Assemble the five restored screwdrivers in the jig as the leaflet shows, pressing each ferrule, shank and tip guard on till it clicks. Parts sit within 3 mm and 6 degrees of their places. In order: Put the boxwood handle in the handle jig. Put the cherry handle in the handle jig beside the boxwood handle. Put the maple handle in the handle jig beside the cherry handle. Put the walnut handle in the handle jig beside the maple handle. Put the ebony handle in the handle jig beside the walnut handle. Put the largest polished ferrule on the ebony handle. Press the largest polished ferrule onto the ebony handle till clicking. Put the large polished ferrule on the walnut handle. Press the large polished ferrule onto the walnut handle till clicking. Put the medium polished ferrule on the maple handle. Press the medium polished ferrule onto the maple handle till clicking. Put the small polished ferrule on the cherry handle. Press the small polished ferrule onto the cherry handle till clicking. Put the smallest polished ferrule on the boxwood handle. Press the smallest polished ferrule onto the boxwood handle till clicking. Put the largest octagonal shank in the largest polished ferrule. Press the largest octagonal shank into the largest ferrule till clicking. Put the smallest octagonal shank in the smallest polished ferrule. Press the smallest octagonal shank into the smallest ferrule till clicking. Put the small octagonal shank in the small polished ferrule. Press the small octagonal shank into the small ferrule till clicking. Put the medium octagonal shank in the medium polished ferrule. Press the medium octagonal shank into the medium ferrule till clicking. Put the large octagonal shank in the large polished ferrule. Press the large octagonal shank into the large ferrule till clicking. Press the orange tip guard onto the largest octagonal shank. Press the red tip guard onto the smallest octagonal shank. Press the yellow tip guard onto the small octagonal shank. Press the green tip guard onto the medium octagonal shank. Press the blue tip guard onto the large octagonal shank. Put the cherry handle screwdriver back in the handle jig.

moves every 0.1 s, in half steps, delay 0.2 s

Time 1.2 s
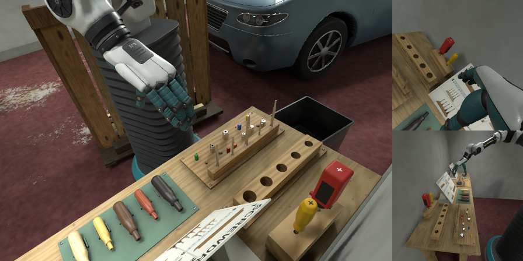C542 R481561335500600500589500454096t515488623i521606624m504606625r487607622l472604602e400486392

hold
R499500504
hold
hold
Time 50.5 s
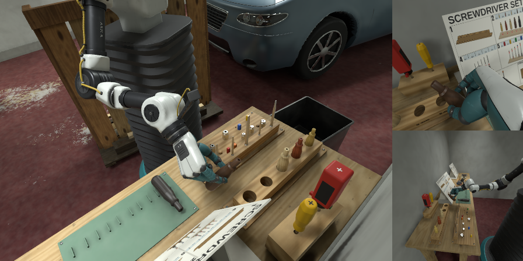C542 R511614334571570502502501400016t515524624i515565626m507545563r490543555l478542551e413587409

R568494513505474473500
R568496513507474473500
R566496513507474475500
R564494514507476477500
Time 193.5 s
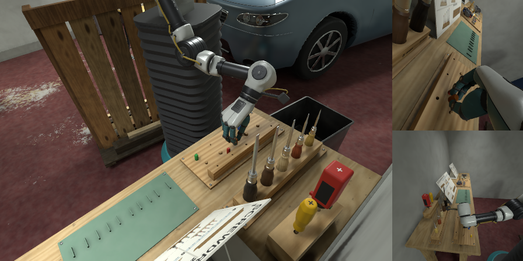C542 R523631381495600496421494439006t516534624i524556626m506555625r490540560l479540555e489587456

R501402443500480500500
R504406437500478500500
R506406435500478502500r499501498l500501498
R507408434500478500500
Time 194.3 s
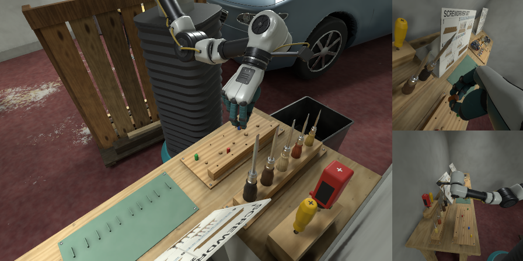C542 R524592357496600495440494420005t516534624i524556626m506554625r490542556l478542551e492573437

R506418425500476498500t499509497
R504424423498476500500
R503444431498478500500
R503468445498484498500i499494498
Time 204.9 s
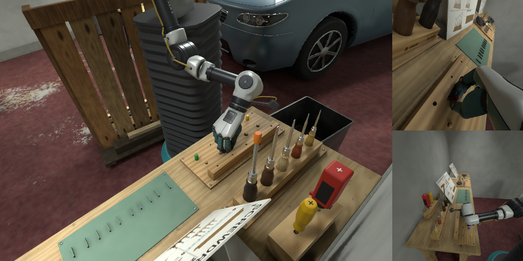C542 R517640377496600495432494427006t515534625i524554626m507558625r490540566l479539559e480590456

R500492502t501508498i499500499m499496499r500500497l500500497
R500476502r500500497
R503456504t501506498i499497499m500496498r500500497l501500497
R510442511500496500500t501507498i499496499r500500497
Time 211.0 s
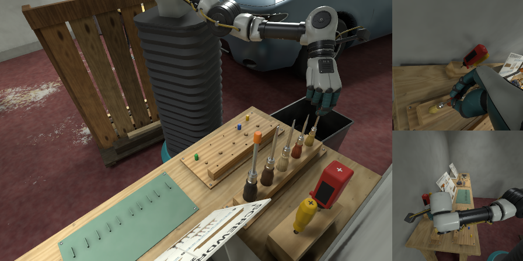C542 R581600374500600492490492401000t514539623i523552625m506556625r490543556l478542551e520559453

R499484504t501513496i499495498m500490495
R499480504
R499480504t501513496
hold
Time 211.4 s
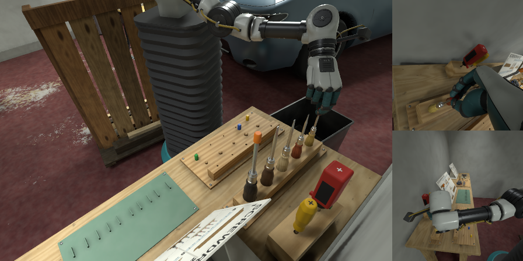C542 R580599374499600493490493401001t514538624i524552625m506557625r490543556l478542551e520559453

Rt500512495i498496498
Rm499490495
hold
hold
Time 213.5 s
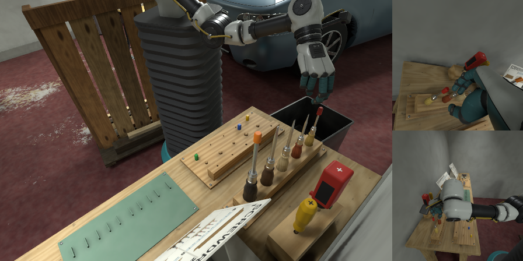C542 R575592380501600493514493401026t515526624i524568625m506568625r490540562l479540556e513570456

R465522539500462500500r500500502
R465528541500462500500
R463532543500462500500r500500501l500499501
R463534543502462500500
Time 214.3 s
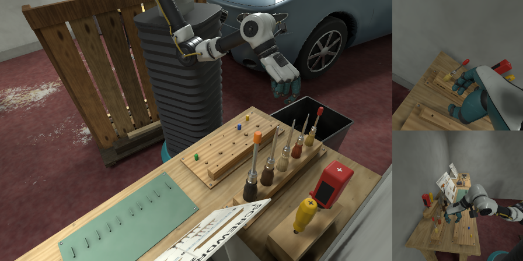C542 R560604397505600495565493424026t515526624i524568625m506567625r490540566l478539559e488590464

R463536543502462500500
R463536543502462500500
R463538543500462500500
R463542543500462500500
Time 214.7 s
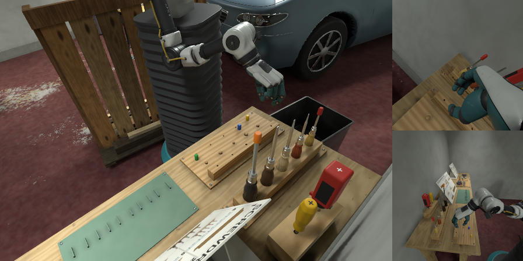C542 R552612406506600496583493445026t515526624i524568625m506567625r490540566l479539560e473595466

R463544543500462500500
R463544543500462500500
R465544543502462500500
R470538536502468500500
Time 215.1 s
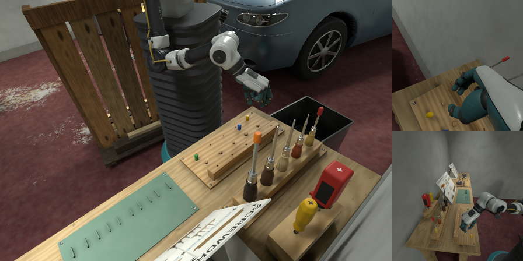C542 R544622415507600497595493470026t515526624i524568625m506567625r490540566l479539560e458597467

R477526525500478500500
R490514513500488500500
R497504506
hold
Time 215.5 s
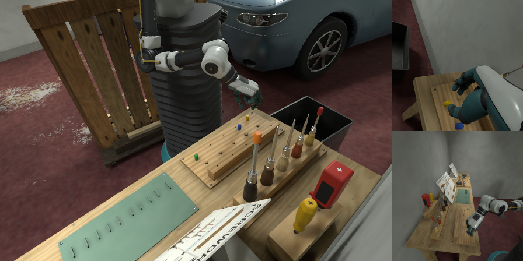C542 R538629421507600499599493490026t515526624i524568625m506567625r490540566l479539560e447596466

hold
hold
hold
R504500499
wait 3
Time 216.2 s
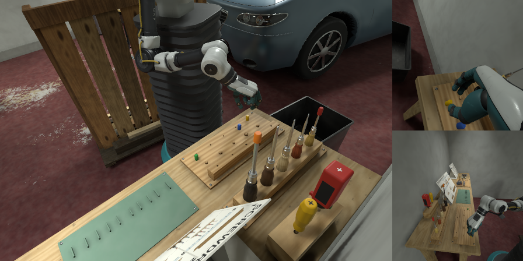C542 R538630421507600500599493491026t515526624i524568625m506567625r490540566l479539560e447596466

R502492498
R501488492
R500494488
R500502488
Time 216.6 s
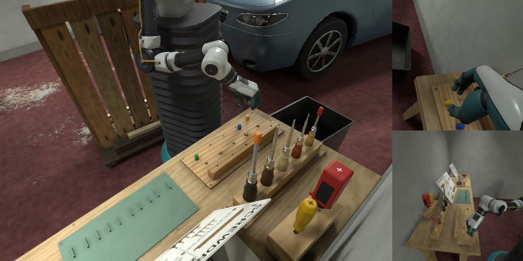C542 R539629421507600500599493491026t515526624i524568625m506567625r490540566l479539560e447596466

R501504494
hold
R500498502
hold
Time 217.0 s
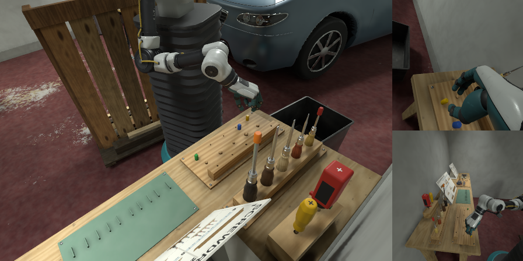C542 R539630418507600500599493491026t515526624i524568625m506567625r490540566l479539560e447595463

hold
R502516502t500504501i500495500m500495500
R504532503
R504540503t500504500i500495500m500495500
R504538503t500505500i500495500m500495500
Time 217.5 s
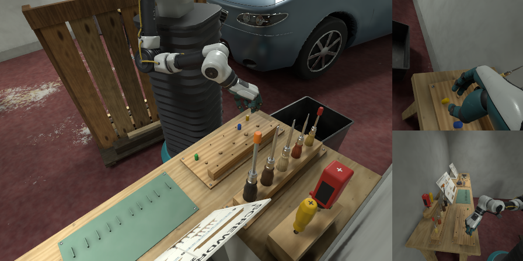C542 R539632418507600500599493491022t515528625i524565625m506565626r490540566l479539560e447595464

R503530504t500505500i500495500m500495500
R500518502t500505500i500495500m500494500
R500508502t500505500i500495500m500494500
Rt500505500i500495500m500494500
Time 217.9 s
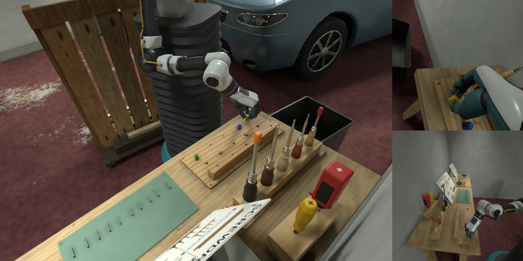C542 R539640419507600500599493491010t515534625i524559625m506558626r490540566l479539560e449596467

Rt500501500i500494500m500499500
Rt500505498i499498499m500498498
Rt501509497i499497498m499496497r500500498l500500498
Rt501511497m499495498r500500497
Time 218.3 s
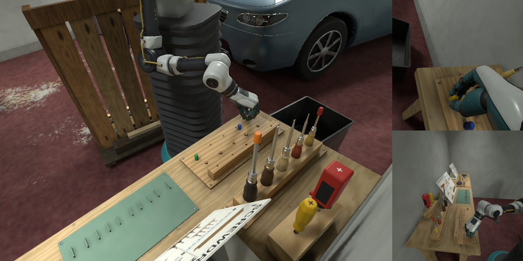C542 R539640419507600499599493491004t515535625i524554626m507555626r490540566l479539560e449596467

Rt501509497r500500497l501500497
R502494500r500500497
R502476500i499496499r500500497l501500497
R505454495
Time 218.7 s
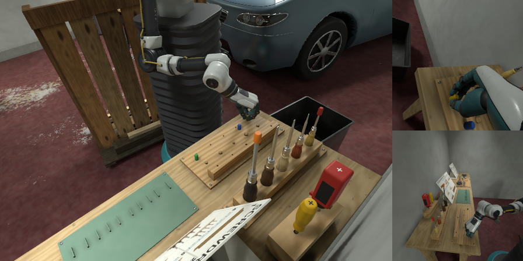C542 R539640419507600500599493491003t515537624i524556626m506554626r490540563l479539557e449597467

R513434476i499495498r500500497l500500498
R522424455l500500498
R531424441
R534430435500500502500r500501498l500501498
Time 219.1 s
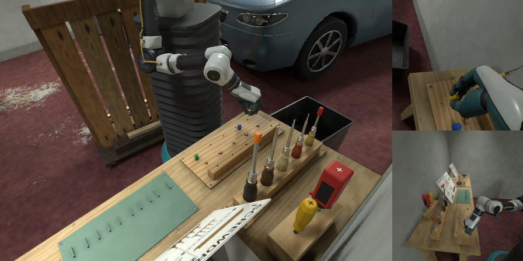C542 R541630415507600499599493491002t515537624i524555625m506554626r490540560l479539554e449595463

R536430433
R536428433
R534428433r499501499l500501499
R534430433
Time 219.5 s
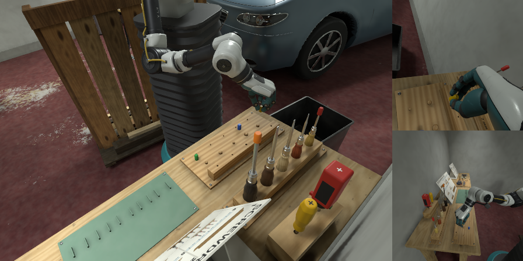C542 R548616401506600500599494491002t515537624i524555625m506554626r490541557l479540552e458590449

R534432433
R536432433r500502499
R536432433
R535434431t500510497i498495498m500495497l500501500
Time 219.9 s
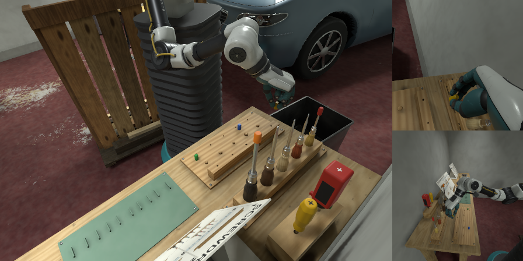C542 R555602386506600500599494491002t515537624i524555625m506554626r490542557l478541551e470581437

R535438429t501511497
R535444429m500494497
R530458440t501512496
R524474454i499494498m500495498
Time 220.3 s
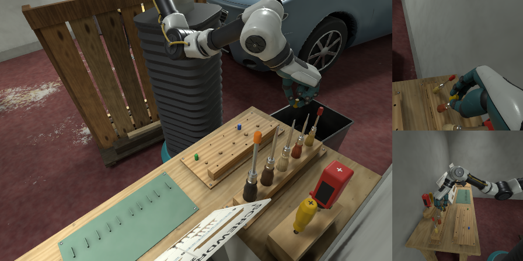C542 R562589370506600500599494491002t515537624i524555625m506554625r490543556l478542551e485569429

R511488478
hold
Rt500509497i498494498
Rt500507498i499495499m500496498
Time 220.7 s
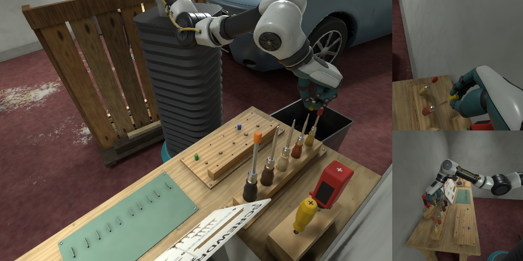C542 R567585362506600500599494491002t515537624i524555625m506554626r490543556l478542551e495556425

hold
hold
hold
R499496504
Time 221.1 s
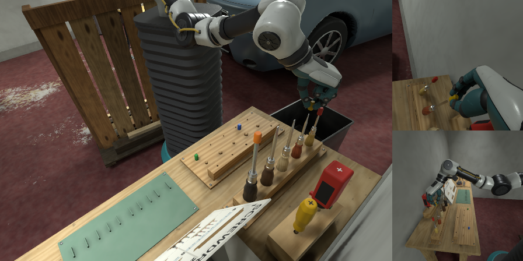C542 R567585362506600499599494491003t515536625i524555626m507554626r490543556l478542551e495557425

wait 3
R497506504
R497514506
R499514506
R501508504500500498500
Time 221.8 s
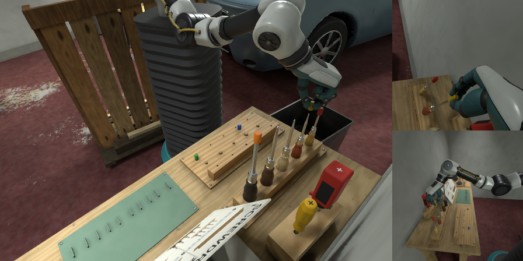C542 R566586362506600499599494491003t515536625i524555626m507554626r490543556l478542551e495557425

R499506504
R498504502
R498504502
R499504504
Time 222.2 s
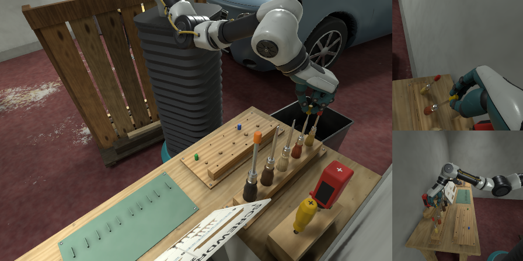C542 R566589362507600500599493491003t515536625i524555626m507554626r490543556l478542551e494559426

R499502504
hold
hold
hold
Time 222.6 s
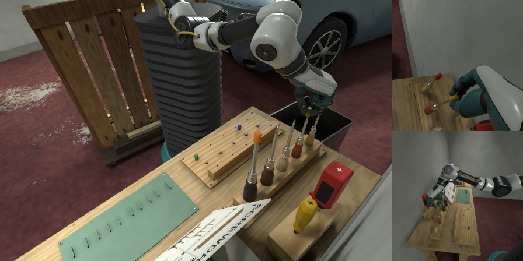C542 R566591362507600500599493491003t515536625i524555626m507554626r490543556l478542551e494559426

hold
hold
R499494504
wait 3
R498506502t501512496i498494497m499494497
R498516502t502514496i498493497
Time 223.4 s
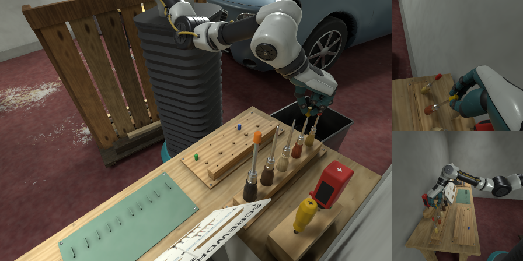C542 R566590362507600500599493491003t515536625i524555626m507554626r490543556l478542551e494559426

R498520502t502514495
R498516502
R499514504i498493497m500494497
R499516504t501514495i498492497m500493497
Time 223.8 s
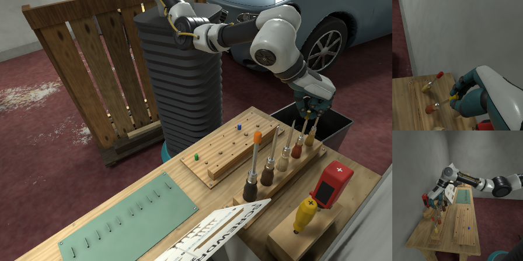C542 R566594362507600500599493491002t515537624i524555625m506554625r490543556l478542551e494560426

R499520504t502516494i498491496
R499522504t502518493i498490496m499492496
R497522504
Ri497490496
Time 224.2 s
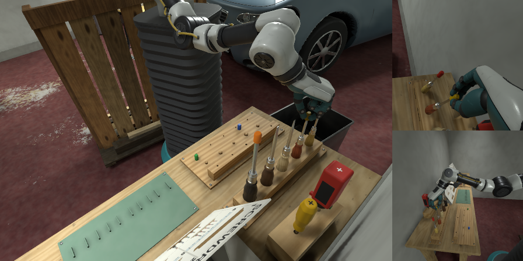C542 R566594362508600499599492491001t515538624i524554625m506553625r490543556l478542551e494559427

Ri496488495
Rt502515495m501495498
hold
R499510504t501514495i498489496m500496499
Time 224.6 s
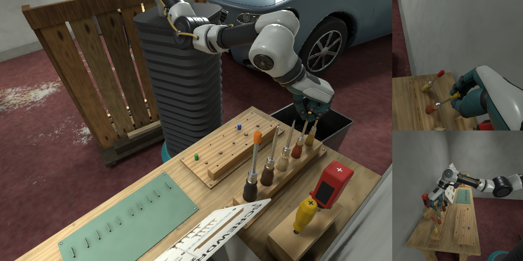C542 R566595362508600499599492491000t515540623i524556625m505551624r490543556l478542551e494560427

R499498504t501514495m500498499
R499488504t501513495m500498499
R499480504t501512496
R499478504t501509497i497490496m500498499
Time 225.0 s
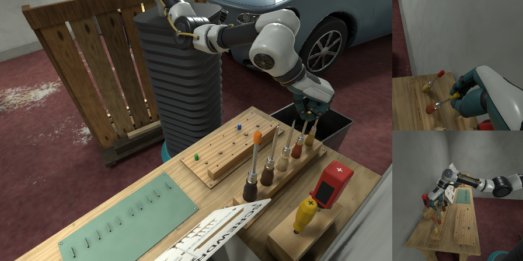C542 R566595362507600500599493491000t515539624i524556626m506551624r490543556l478542551e494560427

Rt500507498i497491497m500499500
hold
Ri498490496
hold
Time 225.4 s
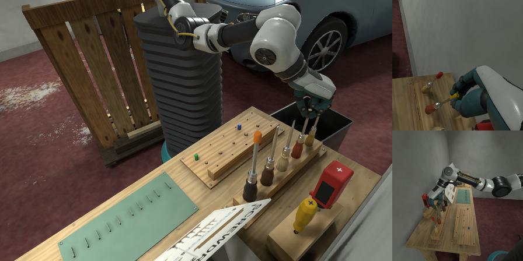C542 R566592362507600500599493491001t515539624i524556626m506552625r490543556l478542551e493560426

hold
hold
hold
Rt502508497i497493497
